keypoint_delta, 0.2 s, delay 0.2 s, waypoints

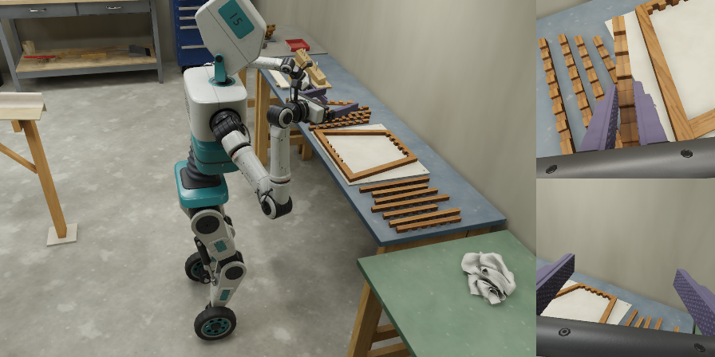R 253 636 1344, 76 7 65, 65 1 -76, 128. L 319 982 2055, 75 66 -1, -1 0 -100, 19. Base. Camera 1130, 2 58 81, 100 -4 0

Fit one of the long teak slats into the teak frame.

R500500500 L499500501501498519501498480 B500500395
